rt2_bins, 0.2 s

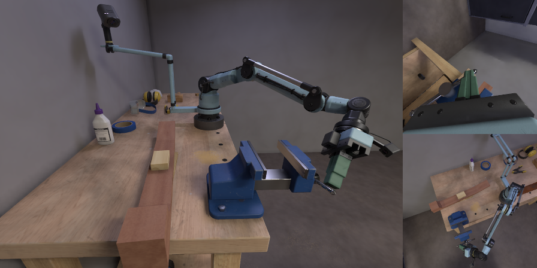R 569 256 954, 57 -52 -64, 75 0 67, 0. Camera 907 -53 1231, -91 1 -41, 2 100 -1

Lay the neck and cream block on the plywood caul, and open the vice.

0 128 128 127 128 128 128 255
